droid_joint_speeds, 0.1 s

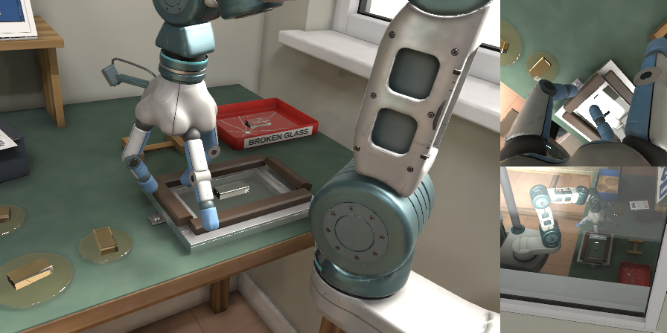R joints -20 -11 -12 124 -3 62 117, 460 212 868, 9 8 -99, 10 -99 -7, 36, tips 0 -28 158, 124 0 138, 0 28 158, -124 0 138. Torso joints 423. Camera -89 386 1203, 77 -43 -47, -45 -89 8

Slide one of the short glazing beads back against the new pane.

[-0.09, 0.00, 0.45, -0.26, 0.19, 0.21, -0.07, 0.77, 0.000, 0.000, 0.000, 0.000, 0.000, 0.000, 0.000, 0.000, 0.000, 0.000, 0.000, 0.000, 0.000]
